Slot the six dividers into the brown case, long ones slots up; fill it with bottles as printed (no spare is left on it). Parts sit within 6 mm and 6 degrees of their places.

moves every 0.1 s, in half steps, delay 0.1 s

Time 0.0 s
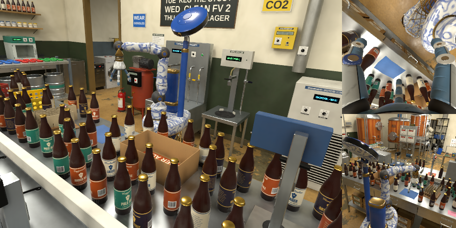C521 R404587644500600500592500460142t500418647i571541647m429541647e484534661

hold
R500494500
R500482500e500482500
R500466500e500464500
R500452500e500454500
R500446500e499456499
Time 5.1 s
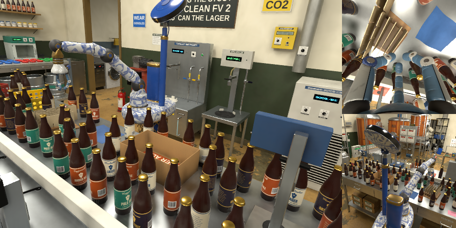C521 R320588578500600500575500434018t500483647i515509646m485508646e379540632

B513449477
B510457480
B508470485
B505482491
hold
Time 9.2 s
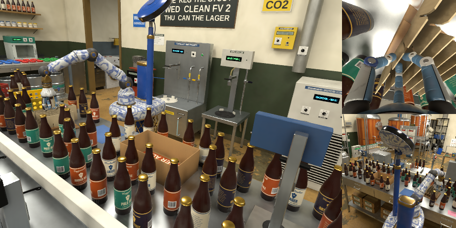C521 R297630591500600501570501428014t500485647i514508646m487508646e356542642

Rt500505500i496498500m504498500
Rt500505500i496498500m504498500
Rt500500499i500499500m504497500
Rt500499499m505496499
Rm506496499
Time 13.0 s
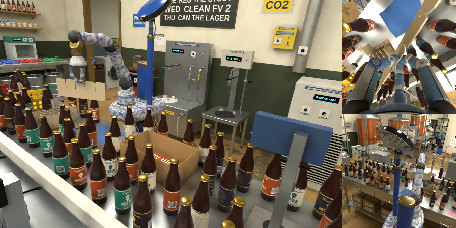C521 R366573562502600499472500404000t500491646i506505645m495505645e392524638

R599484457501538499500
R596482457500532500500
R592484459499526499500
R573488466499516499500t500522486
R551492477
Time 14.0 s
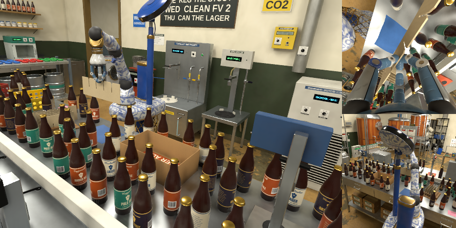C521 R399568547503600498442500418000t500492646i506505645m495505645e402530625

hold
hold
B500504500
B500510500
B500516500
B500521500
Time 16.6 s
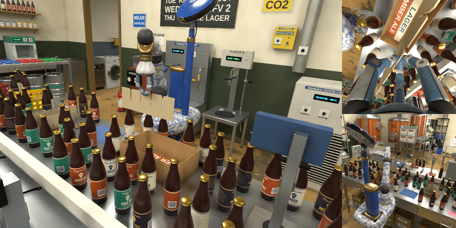C521 R473567493503600498442500418000t500492646i506505645m496505646e476530572

B500528500
B500522500
B500517500
B500511500
Rt499522485m520486484 B500506499
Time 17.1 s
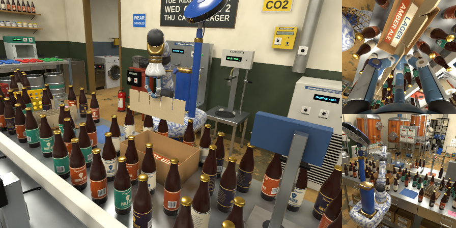C521 R483567486503600498442500418000t500492646i506505645m496505646e487530564

hold
hold
hold
hold
R501522487
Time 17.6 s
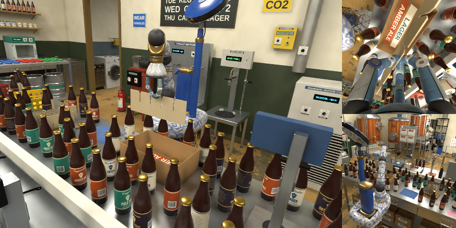C521 R484567485503600498442500418000t500492646i506505645m495505646e488530563

R504548473
R507572456
R508584452
R507588456
R505586460
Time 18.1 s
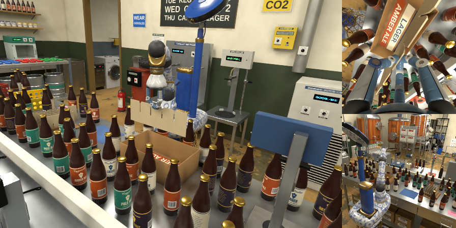C521 R486581477503600499442501419000t500492646i506505645m495505646e489535558

R503570475
R501552487499500499500
R500526497
hold
hold
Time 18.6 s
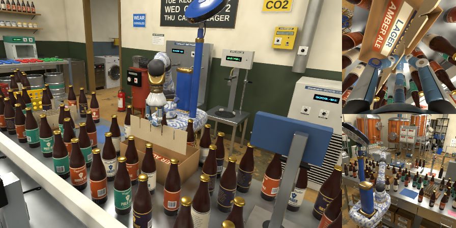C521 R486597471504600499442501419000t500492646i506505645m495505646e488539554

hold
hold
R500500500
R501500499
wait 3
R497510500501502499500
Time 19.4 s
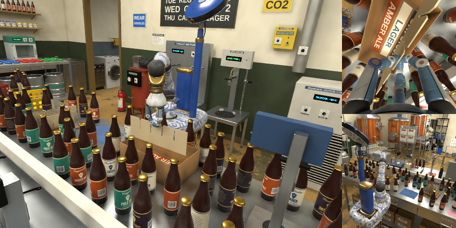C521 R487597471504600498442501419000t500492646i506505645m495505646e488539554

R496518501501504499500
R494520500
R496516501
R497514503
R496512504
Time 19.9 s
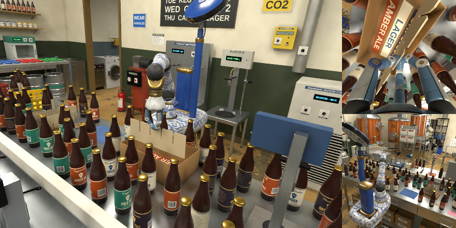C521 R486602471504600499441502420000t500492646i506505645m495505646e488539554

R496510504
R496512501
R500520500
R503532497501500501500
R504544496
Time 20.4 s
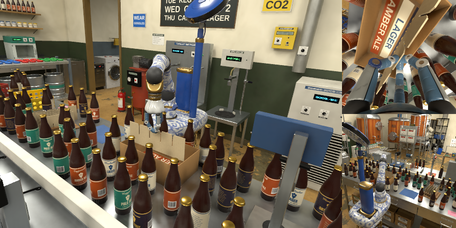C521 R485606472504600499441502420000t500492646i506505645m495505646e487539554

R506554497503500503500
R504562499
R503568497t499522486m519486485
R500564500
R500556500t499522486
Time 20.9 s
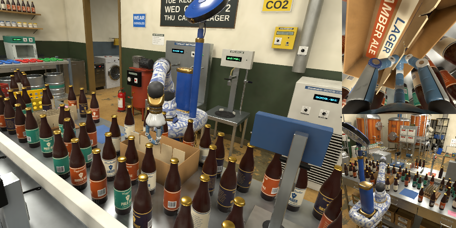C521 R486622471503600501440502420000t500492646i506505645m495505646e488542551

R500540500t499522486i477486482
R500526500t499522486
Rt499522486
R500502500t499522486
Rt499522486
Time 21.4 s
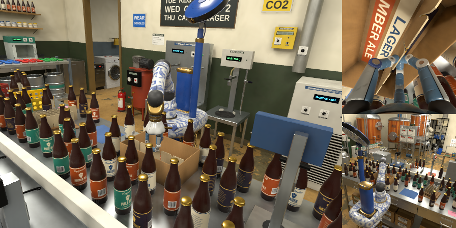C521 R486629471503600501440502420000t500492646i506505645m495505646e488544549

Rt499522486
Rt499522486
R500504503501500501500t499522486
R499508501t499522486
R499510501501500501500t499522486
R500508500t499522486
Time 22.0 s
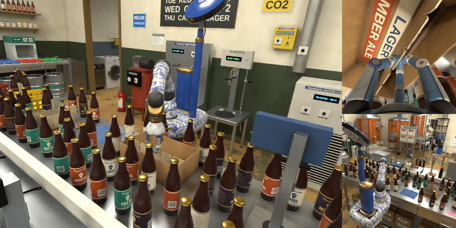C521 R486631471502600501440502420000t500492646i506505645m495505646e488545549

Rt499522486
Rt499522486
Rt499522486
Rt499522486
Rt499517489i483489487m515489489
Rt500506497i494496496m505496497
Rt500499500i501500500m499500500
Rt500499500i501500500m499500500
Rt500499500i501501500m499501500
Rt500499500i502501500m498501500
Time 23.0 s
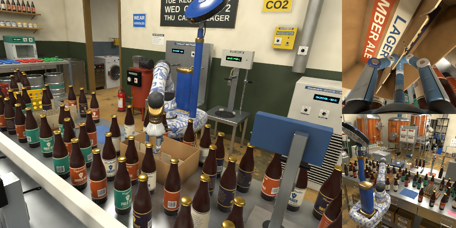C521 R486631471502600502440502420004t500489647i508506646m494506646e488545549

Rt500496500i504502500m494503500
Rt500494500m492502500
Rt500496500i504501501m494501500
hold
hold
hold
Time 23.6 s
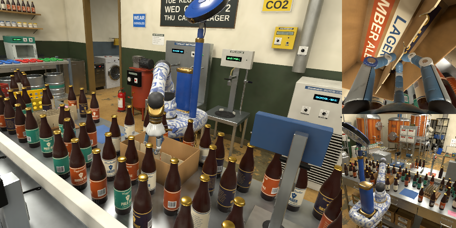C521 R486632471502600502440502420015t500484647i513508646m486508646e488545549

Ri501500500
hold
hold
hold
hold
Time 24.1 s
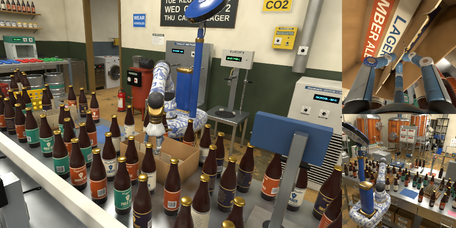C521 R486632471502600502440502420016t500484647i514508646m486509646e488545549

hold
hold
hold
hold
hold
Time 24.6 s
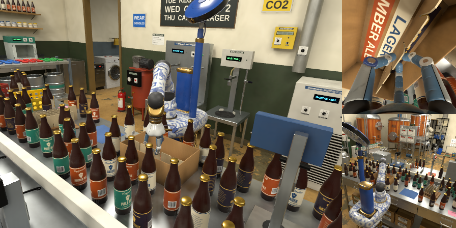C521 R486632471502600502440502420016t500484647i514508646m486509646e488545549

hold
Rt500495500i505502500m496502500
hold
hold
hold
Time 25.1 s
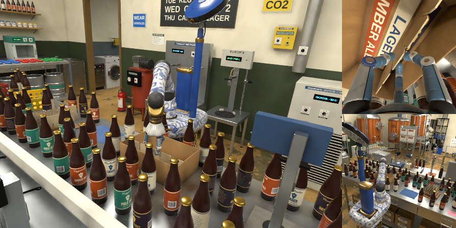C521 R486632471502600502440502420024t500480647i518510646m483510646e488545549

hold
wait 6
R499472501
R496444504
R478430528
R456436553500498500500
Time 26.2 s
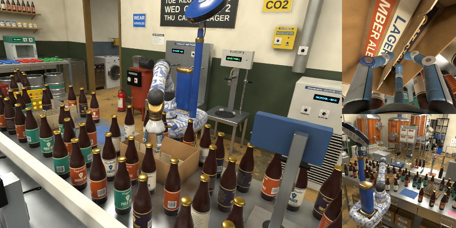C521 R485624472502600501441502420026t500479647i519510646m482511646e487541552

R441442571500490500500
R435448577501478501500
R433456580501470501500
R431462581501468501500
R430466582501466501500
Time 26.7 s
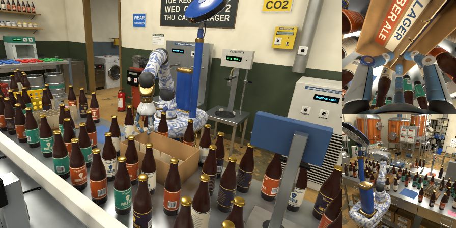C521 R470611490501600501454501411026t500479647i519510646m482511646e482527570

R430470585503466503500
R430472585503466503500
R428474584501466501500
R427476585501466501500
R428480584501466501500
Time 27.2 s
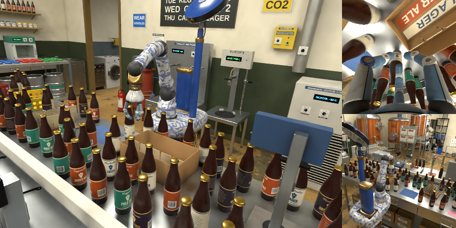C521 R453604510499600500480500402026t500479647i519510646m482511646e481520584

R428482584501466501500
R428482584501466501500
R428482587503466503500
R430482585503468503500
R430482582501468501500
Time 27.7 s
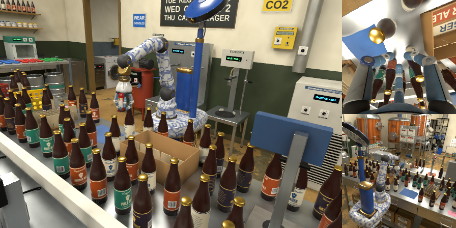C521 R433598534497600500514500401026t500479647i519510646m482511646e482515599

R428484584501466501500
R427484585501466501500
R430484585501466501500
R430484582501466501500
R430484582500466503500
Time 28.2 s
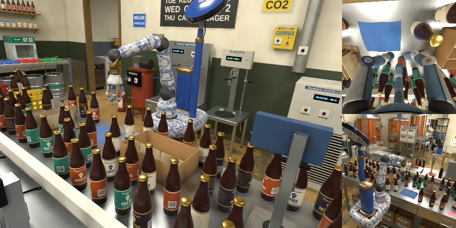C521 R416594554497600499540500408026t500479647i519510646m482511646e482515604

R428486584500466503500
R431486584500468503500
R431486581501472501500
R435486577501476501500
R447490563500484503500
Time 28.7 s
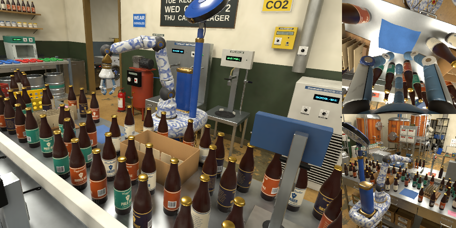C521 R398590576496600497565501424026t500479647i519510646m482511646e476515606

R462492544
R482496521501500501500
R493498507
hold
hold
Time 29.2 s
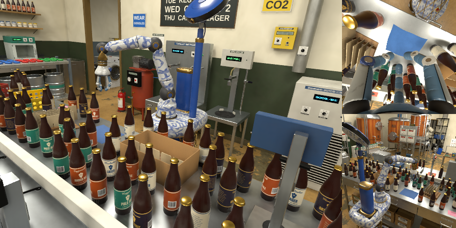C521 R389589586495600497570502428026t500479647i519510646m482511646e471517606

hold
B502492500
B506479500
B511464501
B514453501
B516447502
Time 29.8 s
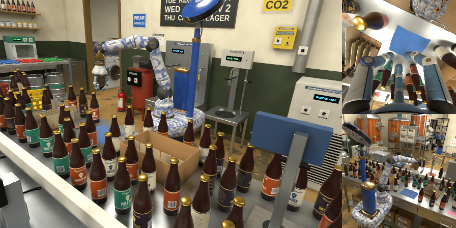C521 R381589589495600498570502428026t500479647i519510646m482511646e464517609

B516447501
B515449501
B512458501
R503498500 B509470501
B504485500
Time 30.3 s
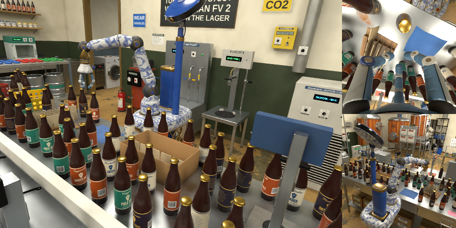C521 R356589598495600497570502429026t500479647i519510646m482511646e438517618

hold
hold
hold
hold
R477506494t500504500i497499500m503498500
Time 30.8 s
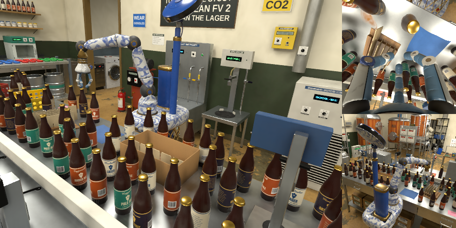C521 R353589599495600498570502429026t500479647i519510646m482511646e435517619

R453514488t500505498i494497497m506496497
R426524483t500502500i499500500m501499500
R415528481499500501500t500503499i497498499m503498499
R409532478496500501500t500509496i489494495m511494495
R407532478t500500501i500500501m500500501
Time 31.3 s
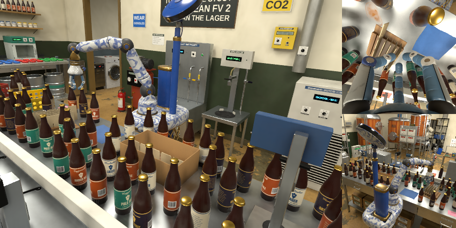C521 R339593596495600498570501429018t500483646i515509645m485508645e422522615

R405534479497500503500t500504499i494497498m506497498
R407536478496500504500t500495502i506503503m494504503
R409542478
R412546478496502504500
R424556481t500498501
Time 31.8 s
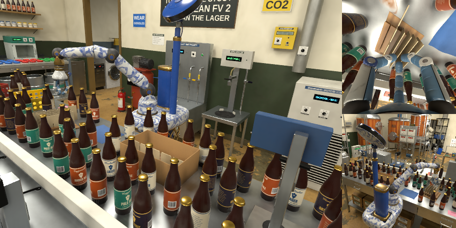C521 R315602590495600495570500429014t500484646i513507645m488507645e399541610

R441562486496500504500
R462556490
R479544496
R492524497
hold
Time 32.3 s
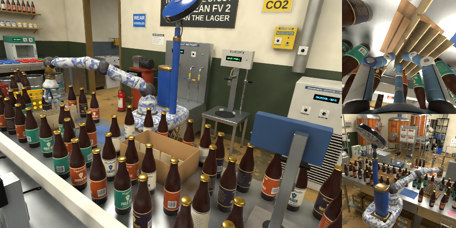C521 R302616587493600493570500429019t500482647i515508646m485509646e386559608

R500500500
R500500500
R500502500
R504518499
R507536499
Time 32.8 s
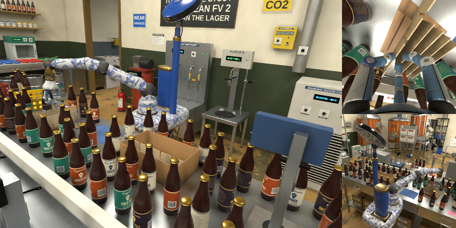C521 R302618587493599493570500429019t500482647i515508646m485509646e386559608

R504542499
R501540499
R500538500
R500532500
R500518500
